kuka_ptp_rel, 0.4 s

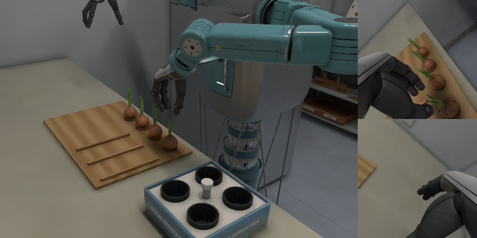R joints 111 70 -77 130 78 -88 59, 442 -275 1114, 0 0 -100, 100 0 0, 96, tips 15 -12 123, 21 106 124, 4 106 125. L joints 105 73 -99 124 106 -53 -27, 404 223 985, 0 0 -100, -32 95 0, 27, tips 15 -26 125, 21 -67 125, 4 -68 126. Torso joints 288. Base. Camera 716 949 1345, -38 -81 -44, -91 42 1

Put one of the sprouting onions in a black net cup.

R: PTP_REL {A1 -0.03, A2 0.03, A3 -0.01, A4 -0.05, A5 -0.01, A6 0.05, A7 -0.06}
L: PTP_REL {A1 -0.40, A2 -0.64, A3 -0.03, A4 0.40, A5 -0.50, A6 0.45, A7 0.62}
L: GRIP(27.1)
